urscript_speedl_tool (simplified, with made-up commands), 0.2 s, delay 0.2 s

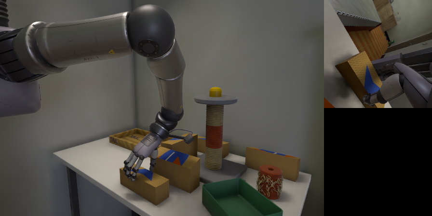R -61 291 556, -19 97 17, -68 0 -73, 64, tips 13 3 105, 18 79 105, 3 80 105, -10 81 102. Base. Camera 1090, 0 17 98, 100 1 0

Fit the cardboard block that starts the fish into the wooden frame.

speedl(in_tool([0.000, 0.000, 0.000, 0.00, 0.00, 0.00]), a=5)
rq_move(36)
set_thumb([0.000, 0.000, 0.000])
set_index([0.000, 0.000, 0.000])
set_middle([0.000, 0.000, 0.000])
set_ring([0.000, 0.000, 0.000])
set_base([0.000, 0.000, 0.00])
